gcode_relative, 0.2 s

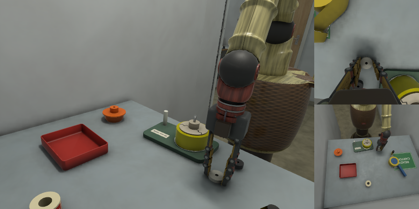R 630 155 24, 0 -1 -100, 25 -97 0, 39. Base. Camera 1084 379 396, -64 -67 -37, -74 67 6

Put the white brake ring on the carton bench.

G91 G1 X-0.3 Y0.2 Z-3.1 A-0.1 B-0.1 C0.0 S57.1
